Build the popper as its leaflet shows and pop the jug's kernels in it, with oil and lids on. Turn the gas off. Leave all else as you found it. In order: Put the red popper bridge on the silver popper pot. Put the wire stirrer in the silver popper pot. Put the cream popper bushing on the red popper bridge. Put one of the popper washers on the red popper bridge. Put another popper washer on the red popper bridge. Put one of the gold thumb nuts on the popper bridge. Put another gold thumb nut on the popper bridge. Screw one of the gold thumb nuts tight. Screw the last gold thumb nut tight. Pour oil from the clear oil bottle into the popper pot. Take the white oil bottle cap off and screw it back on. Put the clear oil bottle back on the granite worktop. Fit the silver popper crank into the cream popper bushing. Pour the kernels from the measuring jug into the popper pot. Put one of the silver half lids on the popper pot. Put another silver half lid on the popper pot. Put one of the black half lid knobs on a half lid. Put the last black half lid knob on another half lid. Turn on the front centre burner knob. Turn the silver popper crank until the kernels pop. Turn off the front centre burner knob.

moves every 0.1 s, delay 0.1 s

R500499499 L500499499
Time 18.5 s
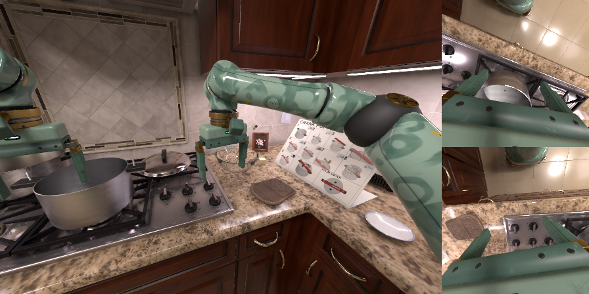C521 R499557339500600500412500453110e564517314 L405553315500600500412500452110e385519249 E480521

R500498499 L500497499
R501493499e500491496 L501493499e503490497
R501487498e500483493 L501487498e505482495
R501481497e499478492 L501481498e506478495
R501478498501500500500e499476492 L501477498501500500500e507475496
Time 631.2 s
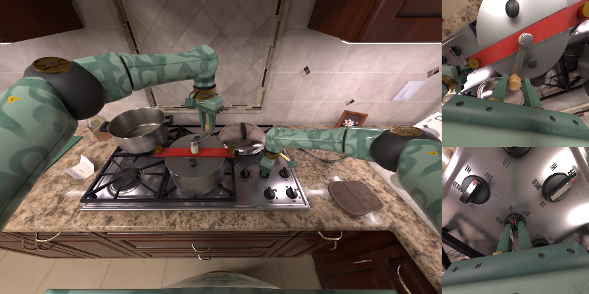C545 R548648349500600500449500414013e588558300 L481591362500600500410500544031e434530307 E500545

L468499508500453500500
L470499502500456500500e480487496
L471500498500457500500e477488495
L474500494500460500500e475492495
L477500491500464500500e476493495
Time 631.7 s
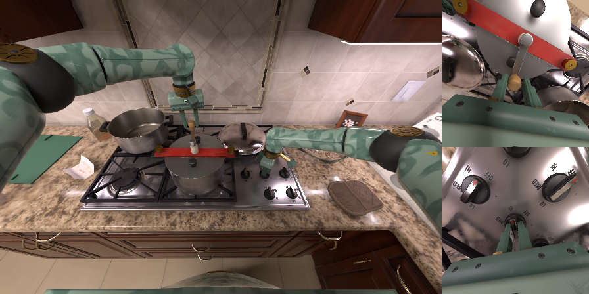C545 R548648349500600500449500414013e588558300 L465591363500600500406500465031e423525305 E500545

L480500489499467500500
L484499488499470500500
L487499488499474501500e482496493
L490499488500478501500
L493500490500483500500
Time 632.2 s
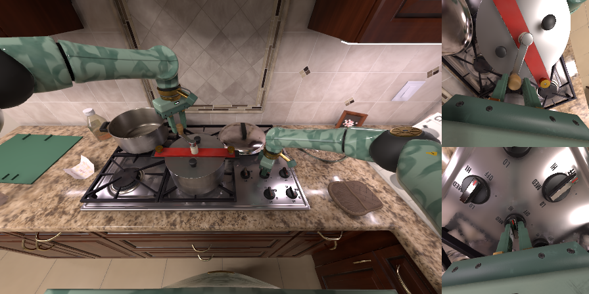C545 R548648349500600500449500414013e588558300 L456591357500600500437500422031e412522301 E500545

L495500492500487500500
L497500494499490500500
L499499496499494500500
hold
hold
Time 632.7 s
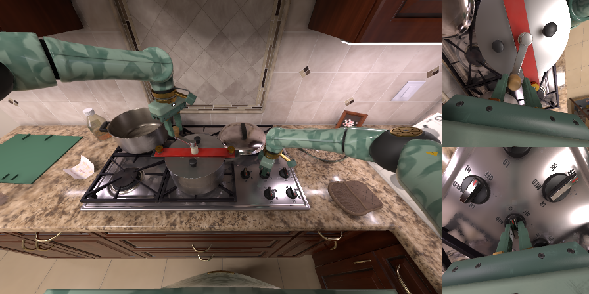C545 R548648349500600500449500414013e588558300 L454591354500600500450500414031e410520300 E500545

L500500500
hold
hold
hold
hold
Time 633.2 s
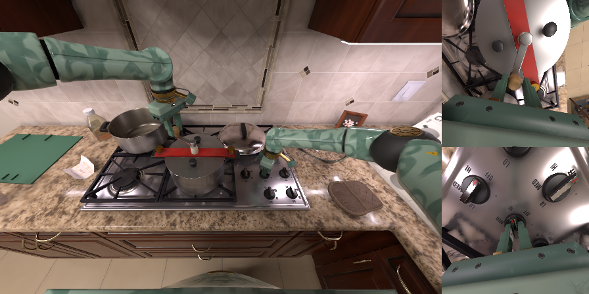C545 R548648349500600500449500414013e588558300 L454591354500600500450500414031e410520300 E500545

hold
hold
hold
hold
hold
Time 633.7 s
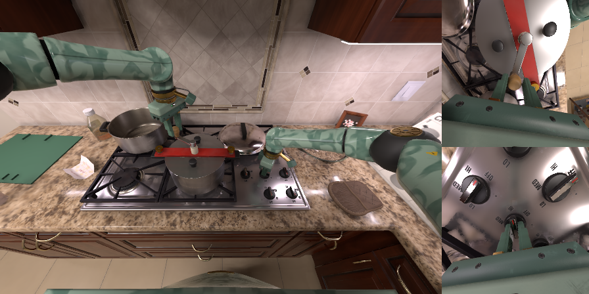C545 R548648349500600500449500414013e588558300 L454591354500600500450500414031e410520300 E500545

hold
hold
R503499501500510500500 L501499501500501500500
R503499501500520500500e498495502 L502499502500504500500
R503499501500525500500 L504500504500508500500
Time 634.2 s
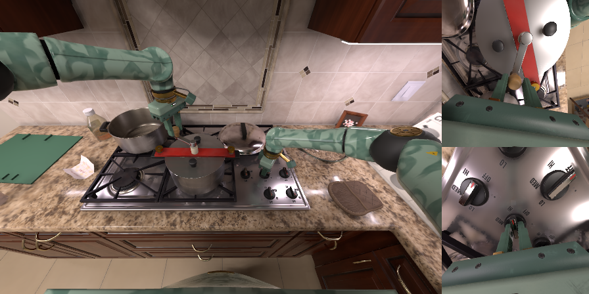C545 R548648349500600500438500422013e588557300 L454591355500600500447500415031e410520300 E500545

R502500501500525500500 L506500506500512500500
R502500501500525500500 L508500508500516500500
R502500501500525500500 L510499510501520500500
R502500500500524500500 L513500512501524500500
R502500500500524500500 L516500512500527500500
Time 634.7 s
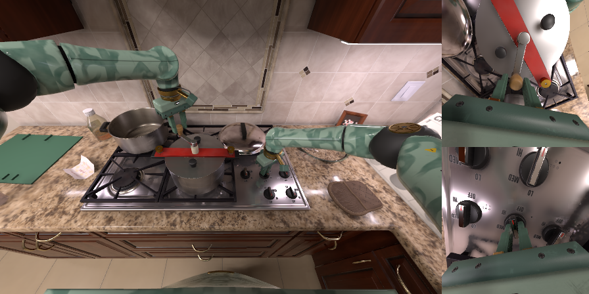C545 R548648349500600500410500456013e587556301 L459592360500600500423500436031e415525303 E500545

R502500500500525500500 L520500511500531500500
R501500500500525500500e497494502 L523499509501535500500
R501500500500525500500 L526499507501538500500
R501500500500523500500 L528500504501541500500
R501500500500515500500 L530500499500544500500
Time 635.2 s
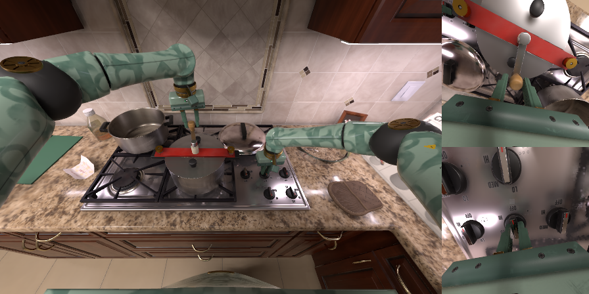C545 R549648349500600500400500499013e586554301 L471592364500600500400500498031e427532307 E500545

R501500500500505501510 L531500494500546500500
L531500488501548500500e515503502
R500499500500503500507 L530500482501550500500e509503501
L527499475500552500500e503505501
R499500499500501500514 L521500470500553500500e495508501
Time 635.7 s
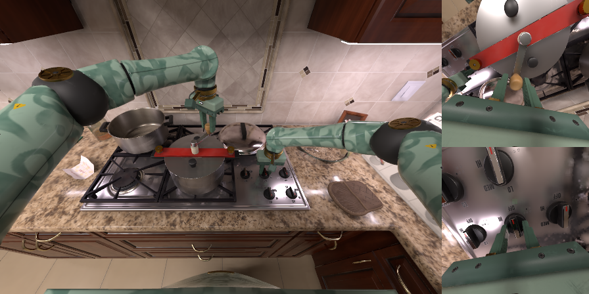C545 R549648349500600500400500504030e586554301 L487591357500600500436500577031e434535307 E500545

L515500466500555500500e488508500
R500497499 L509500463500554500500e485508500
R500485499 L501500462499554500500
R500473500 L494500462499555500500
R500468499 L486500465499555500500
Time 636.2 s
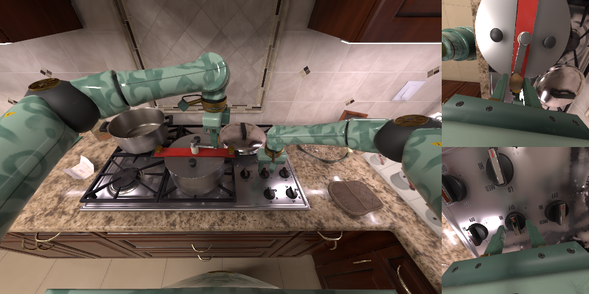C545 R548642349500600501400500504044e588550301 L490591338500600501532499595031e425540307 E500545

R500470499 L479500468499554500500
R500481499 L474500473499552501500
L471500479499551501500
L469501485499549501500
L468501491499547500500
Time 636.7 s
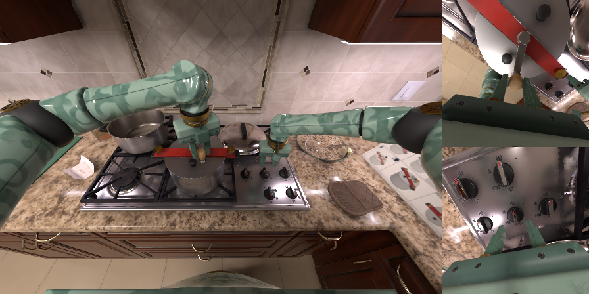C545 R549634349500600500400500504044e590545300 L477591325500600501596500527031e409548303 E500545

L468500497499545500500e475520488
L470500502500543501500e481519489
L473500506500540501500e486515491
L477500509500536501500e489514492
L480500510500533500500e491509494
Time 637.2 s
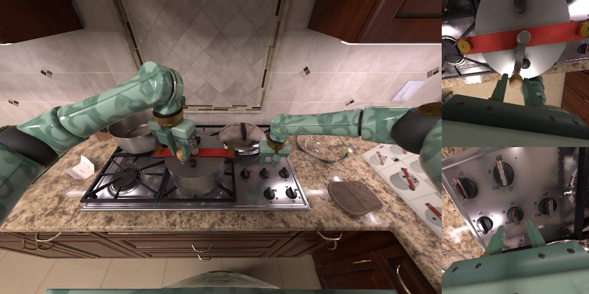C545 R549634349500600500400500504044e590545300 L462591327500600500588500453031e399557298 E500545

L483500511500530500500e492504495
L486500511500526500500e495501497
L489499511500522500500e498498499
L492500509500517501500e498499499
L494500508501514501500
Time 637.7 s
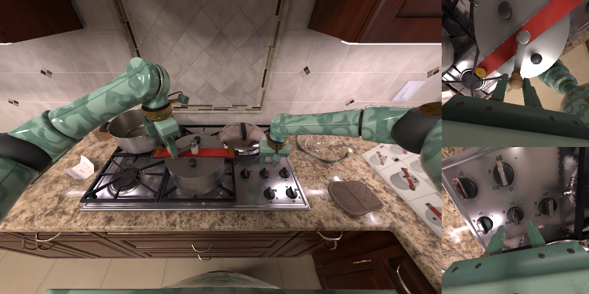C545 R549634349500600500400500504044e590545300 L455591333500600500558500419031e397558296 E500545

L497500505501510500500
L499500503500505500500
L499499501500502500500e499497500
Le498496500
hold
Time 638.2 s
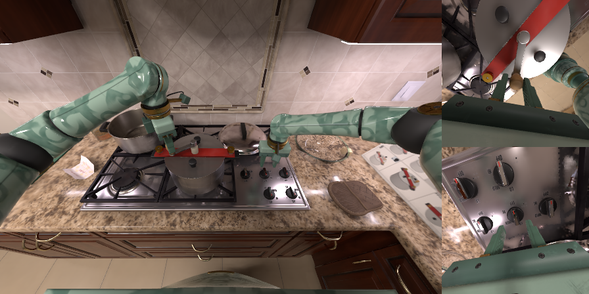C545 R549634349500600500400500504044e590545300 L454591334500600500550500413031e397558296 E500545

hold
hold
hold
hold
hold
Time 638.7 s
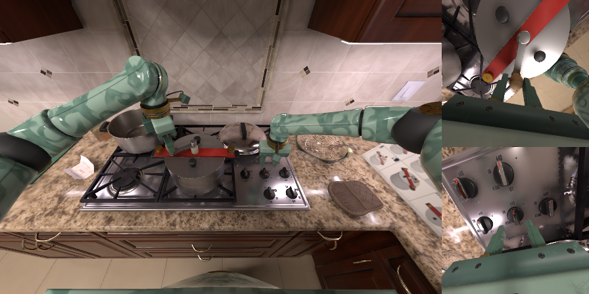C545 R549634349500600500400500504044e590545300 L454591334500600500550500413031e397558296 E500545

hold
hold
hold
hold
hold
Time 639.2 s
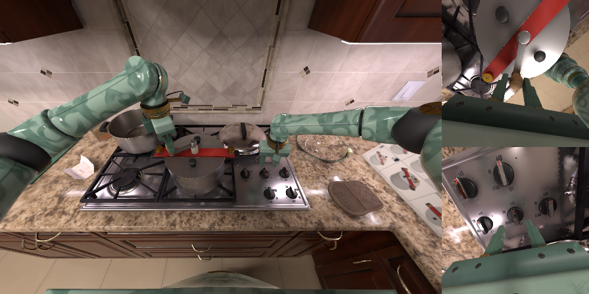C545 R549634349500600500400500504044e590545300 L454591334500600500550500413031e397558296 E500545

hold
R500479494500487500500e506485497 L501500499500499500500
R500458489500474500500 L501500497500497500500
R500448486500469500500 L503499495500493500500
R501449485500469499500 L504499493500489500500
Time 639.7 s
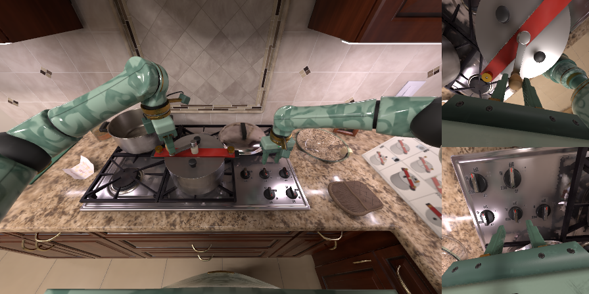C545 R549620346500600501403500475044e595537297 L455591333500600500554500416031e397557296 E500545

R501450485500469499500 L506499492500486500500
R501454485499469500500 L507500490500483500500
R501460483499468500500 L510500489500479500500
R503466480499468499500 L513499489500476500500
R504472478499469499500 L515499489500473500500
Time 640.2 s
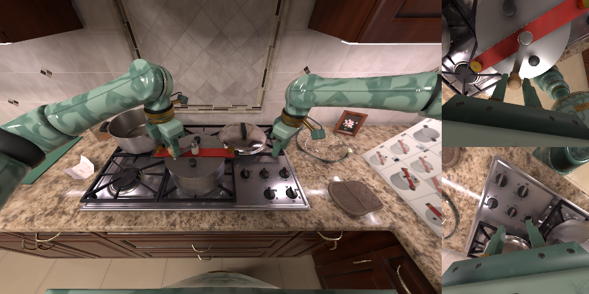C545 R549598337500600501433501426044e603528290 L459591328500600500580500439031e397553297 E500545

R504476477499469500500 L517499489500471500500
R505481476499469500500 L520500490500469500500
R506484475500469500500 L522500493500468500500
R506486474500469500500 L524499496500466499500
R505487476499471499500 L525499499500465499500e520490509
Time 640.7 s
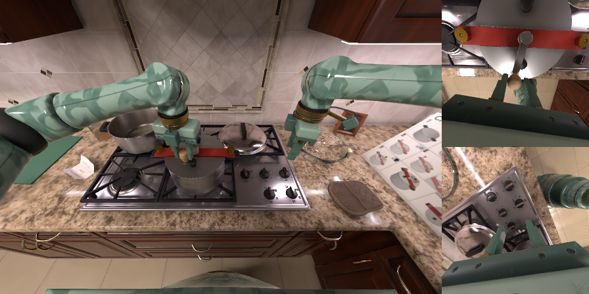C545 R552588325499600501483501401044e611526283 L470591324500600500600500494031e403546301 E500545

R503492485499481499500 L524499502500464500500
R501497494 L524500505500464500500
L523500508500464500500
L522499511500464500500
L520499514500465499500
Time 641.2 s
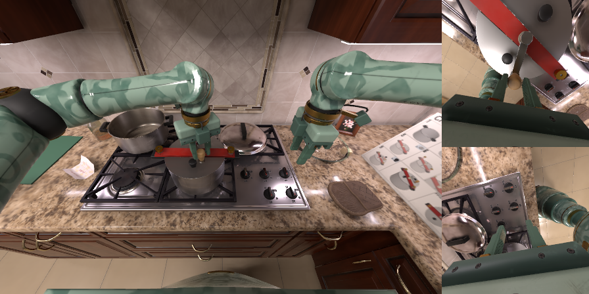C545 R553586321500600500500500400044e612526281 L483592328499600500582501557031e415539305 E500545

L517499515501466499500
L514499516501468500500
L512499517501470500500
L509499517500473500500
L506500516500475499500
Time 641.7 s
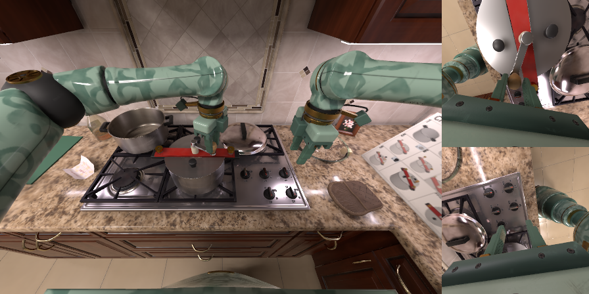C545 R553586321500600500499500400044e612526281 L490592337499600499537501593031e425534307 E500545

L504500514501478500500
L503499513501481500500
L501499511501485500500
L501499508500488500500
L500500505500492500500
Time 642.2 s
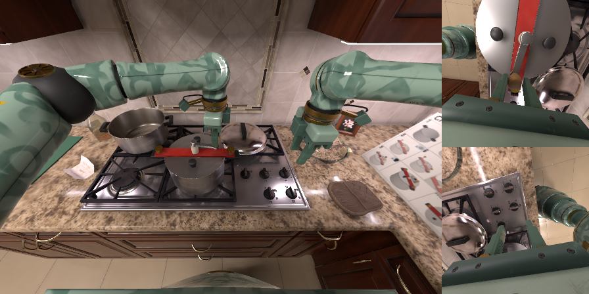C545 R553586321500600500499500400044e612526281 L492592343500600500505500600031e429533307 E500545

L500500503501495500519
hold
L500499500500499499500
hold
L500497499500500500500
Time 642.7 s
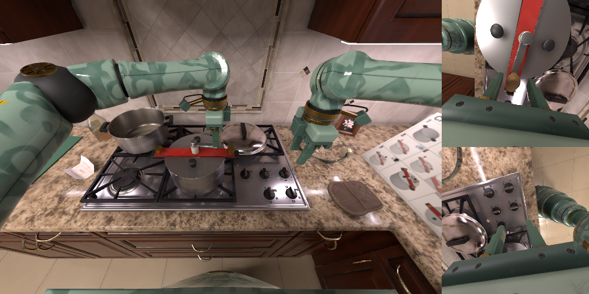C545 R553586321500600500499500400044e612526281 L492592344500600500500500600050e430533307 E500545

L500483499
L497469498
L485469493
L471478487
L458492481
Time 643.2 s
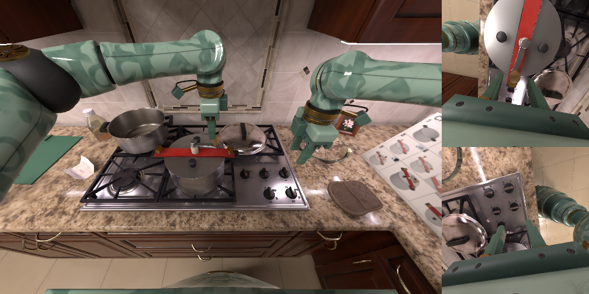C545 R552586321500600500499500400044e612526281 L485580342500600501500499600050e423525305 E500545

L451503478
L447507477
L448508476
L448509476
L448509476
